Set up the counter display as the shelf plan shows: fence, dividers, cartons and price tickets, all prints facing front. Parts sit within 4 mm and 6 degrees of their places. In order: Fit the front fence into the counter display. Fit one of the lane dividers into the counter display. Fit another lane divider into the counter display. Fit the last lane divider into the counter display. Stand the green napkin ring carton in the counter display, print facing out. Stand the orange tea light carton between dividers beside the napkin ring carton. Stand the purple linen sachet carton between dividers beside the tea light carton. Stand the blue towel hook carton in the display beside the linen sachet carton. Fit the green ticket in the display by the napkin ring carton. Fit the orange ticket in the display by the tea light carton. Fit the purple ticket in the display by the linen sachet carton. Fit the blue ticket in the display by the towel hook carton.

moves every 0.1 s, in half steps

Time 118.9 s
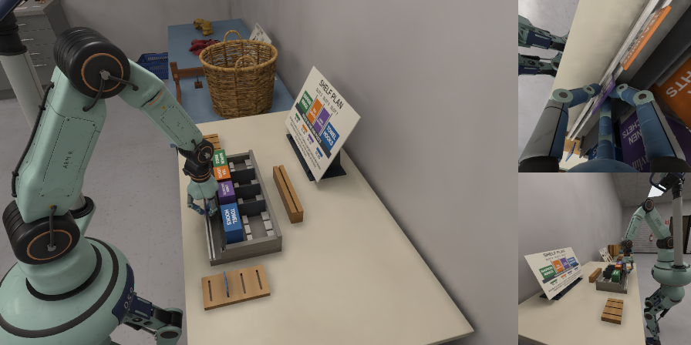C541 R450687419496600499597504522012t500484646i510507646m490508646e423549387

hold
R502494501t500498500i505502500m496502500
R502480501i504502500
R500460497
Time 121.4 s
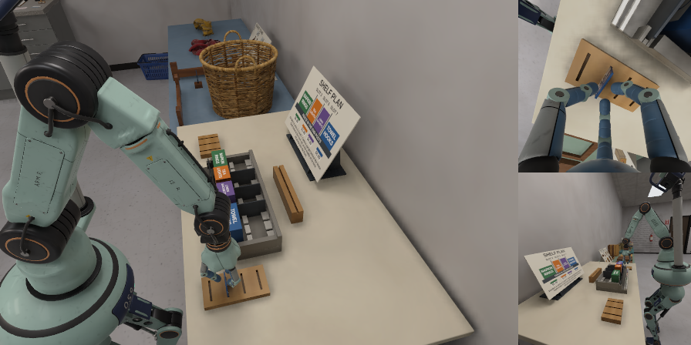C541 R470684358499600500597501523022t500481646i517510646m484510646e428546358

R500516500
R500528500
R500534500t500505500i497498500m503498500
R502528501
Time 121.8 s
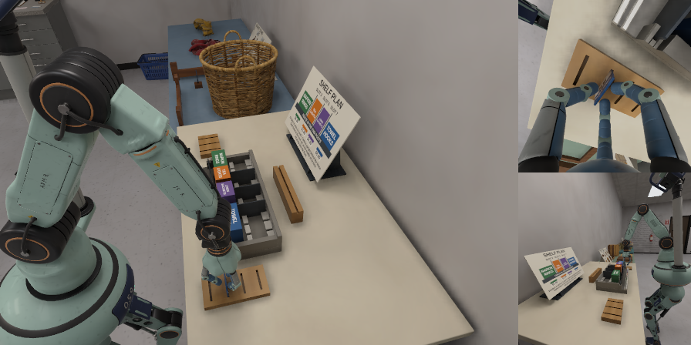C541 R470688358499600500597501523022t500481646i517510646m484510646e432549358

R500520500t500505500i497498500m503498500
Rt500505500i496498500m503498500
Rt500505500i496498500m503498500
R500500500t500505500i496498500m503498500
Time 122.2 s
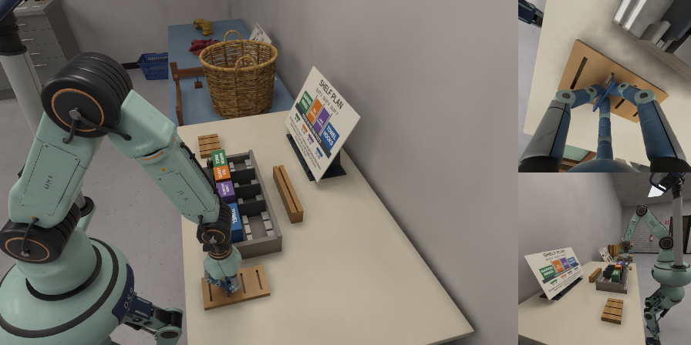C541 R470692358499600500597501523010t500488647i512507646m488507646e434550358

Rt500501500i496497500m504497500
Rt500499500i501500500m504497500
Ri501500500m504497500
Rm505497500
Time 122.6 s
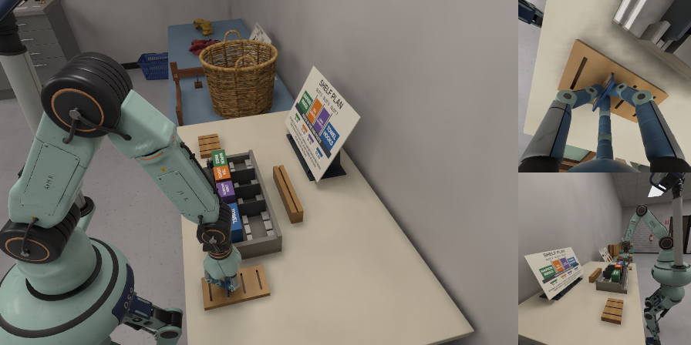C541 R470692358499600500597501523008t500488647i511507647m491506647e434550358

Rt500506497i494496497m506496496
R500498500t500516492i482489489m516490488
R500486500t500523486i474484480m524485479
R497470503t500524484i475484479m524483478
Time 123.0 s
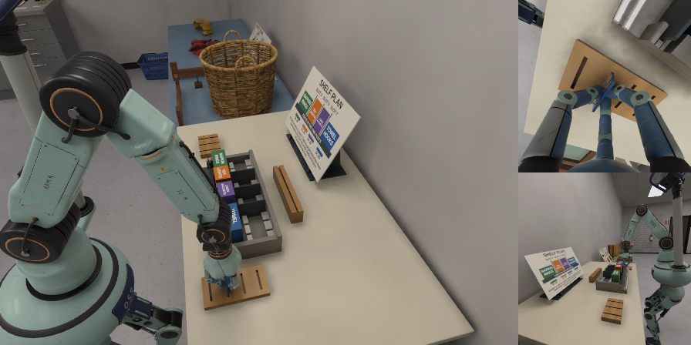C541 R470690358499600500597501523000t500490646i506505645m495505645e433550358

R485458511i475485479m525484478
R469450524t500523485
R449454548
R435462571
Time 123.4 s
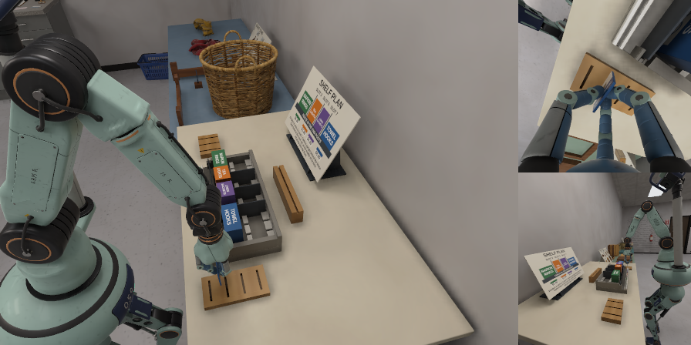C541 R464681364499600500597501523000t500491646i506505644m495505645e422543360

R447468594
R469472608
R484478609
R491486597
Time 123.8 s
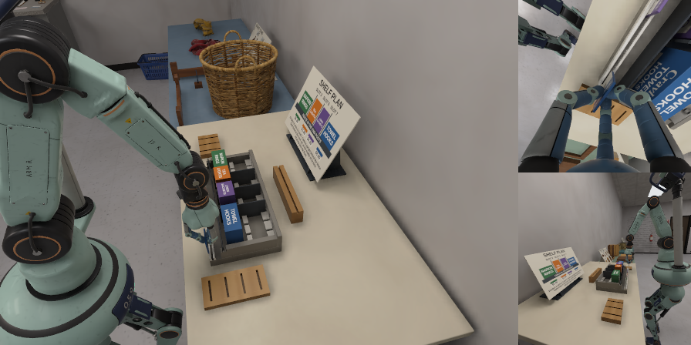C541 R456675385500600499597501523000t500491646i506505644m495505645e413539366

R496506570
R498528540
R500530518
R502522504503500500500
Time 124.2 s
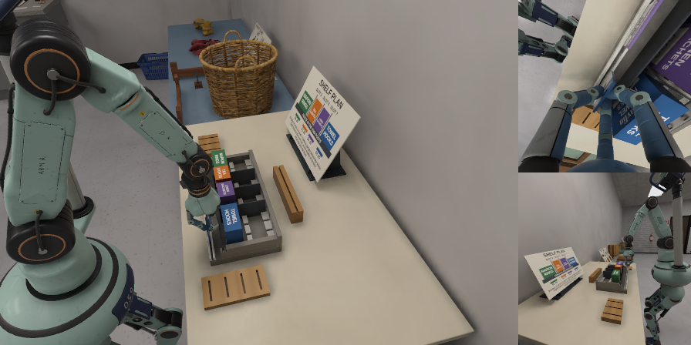C541 R455678395499600499597501523000t500491646i506505644m495505645e417542371

R500514500
hold
hold
hold
R500504500
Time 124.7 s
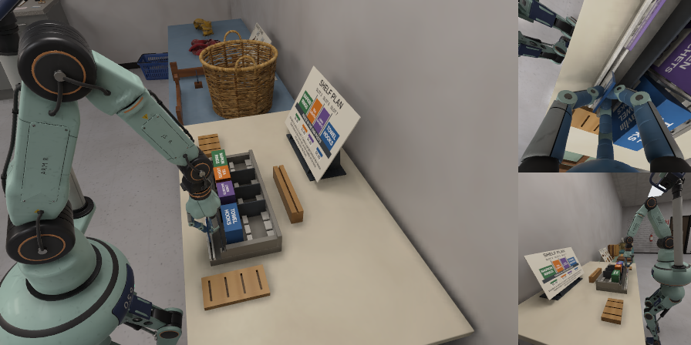C541 R455680395499600500597501523000t500491646i506505644m495505645e418542372

R500508500500500503500
R501510498
R500512497500502503500
R498512499500502503500
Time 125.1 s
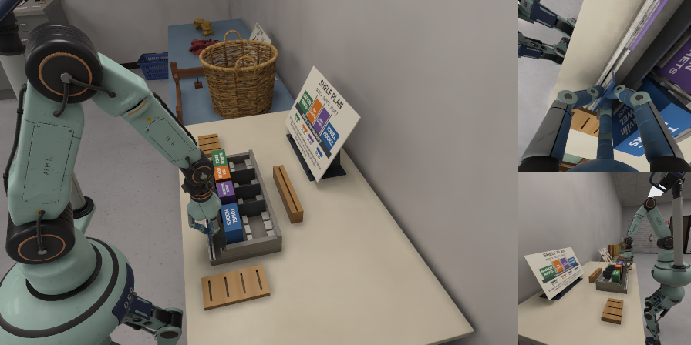C541 R455682395498600500597502523000t500491646i506505644m495505645e421544373

R500510500
R500510500
R500512500
R500512500
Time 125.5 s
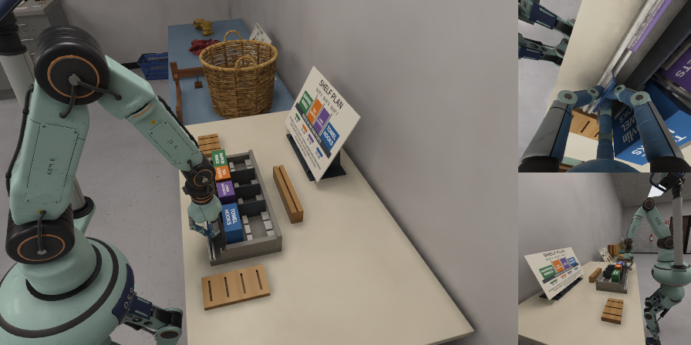C541 R455684395497600500597503522000t500491646i506505644m495505645e423545374

R500512500
R500510500
R500508500
hold
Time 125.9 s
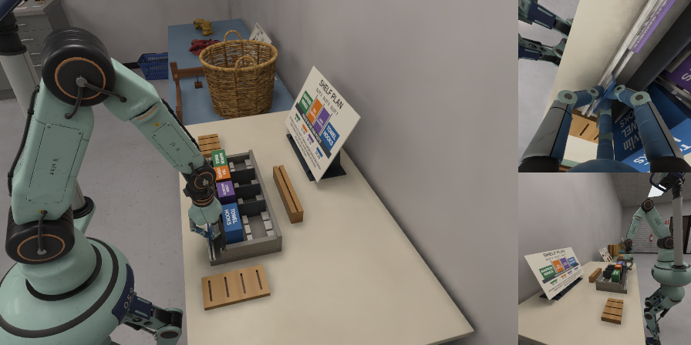C541 R455686395497600500597503522000t500491645i506505644m495505645e424546374

Rt500522486
R500500500
hold
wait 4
R500502500t500512494i487491491m513491491
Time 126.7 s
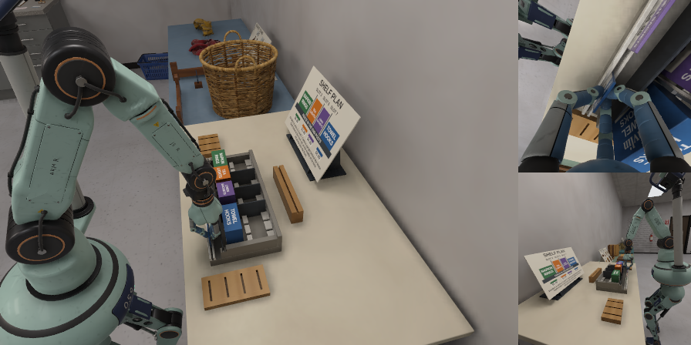C541 R455686395497600500597503522000t500491646i506505644m495505645e424546374

R500504500t500499500i499500500m501500500
Rt500498500i502501500m498501500
Rt500496500i503502500m497502500
Rm497502499
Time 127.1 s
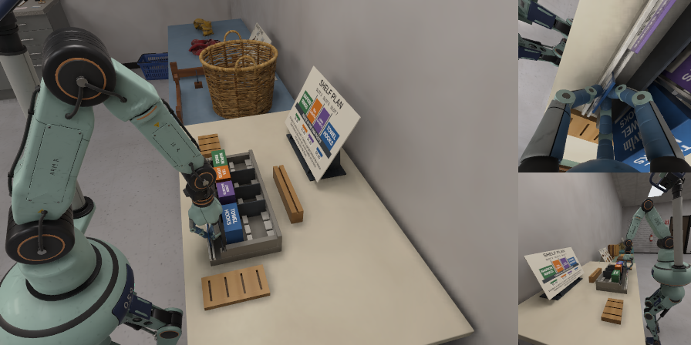C541 R455686395497600500597503522004t500488646i508506645m494506646e424546375

Rt500498500i502501500
Ri502501500m496502500
Rt500498500i503501501m495501501
R500494500t500494500i508503501m492503501
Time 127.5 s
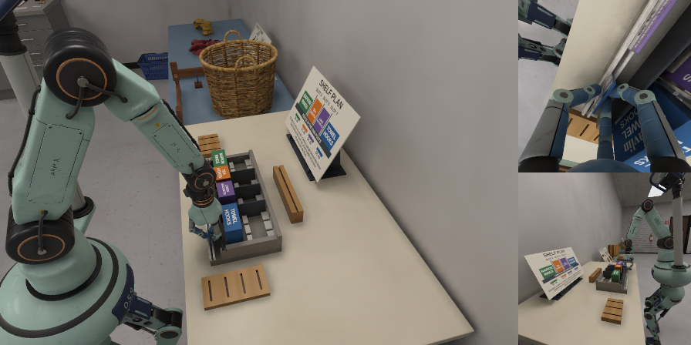C541 R455687395497600500597503522011t500486646i510508645m489508645e425546375

R501482498t500494500m493502501
R500462500t500491500i510504501m491504501
R500434500t500486501i513507501m487507501
R496412499
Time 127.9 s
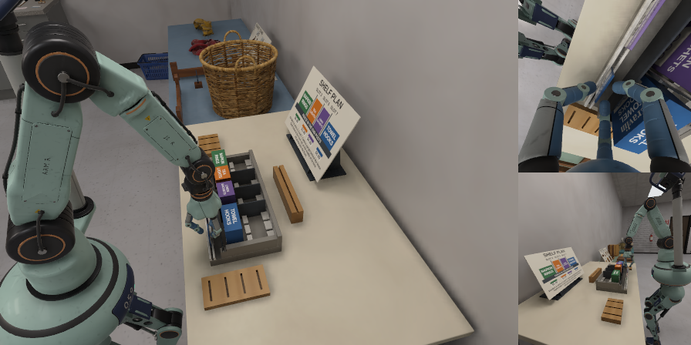C541 R455678395497600500597503522033t500475646i521512646m479512646e418542371

R490398497t500492500m492504500
R487400497
R487416497
R490438497
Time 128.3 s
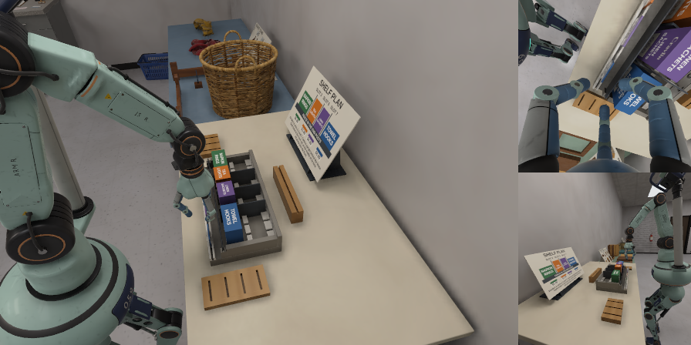C541 R453658394498600500597502522049t500467646i528516647m472516647e401535362

R494464500
R497482500
R500492500
hold
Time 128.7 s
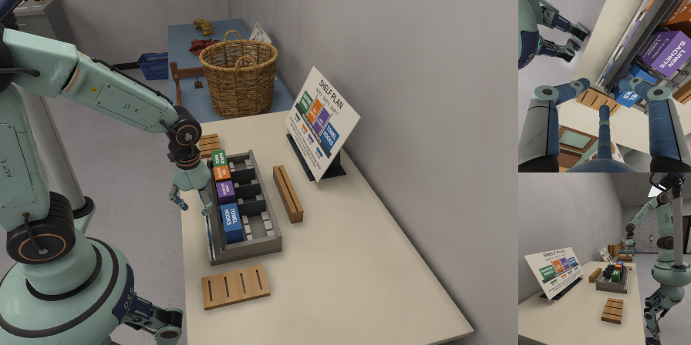C541 R452652394497600500597503522049t500467646i528516647m471516647e397534360

hold
R500500500
hold
hold
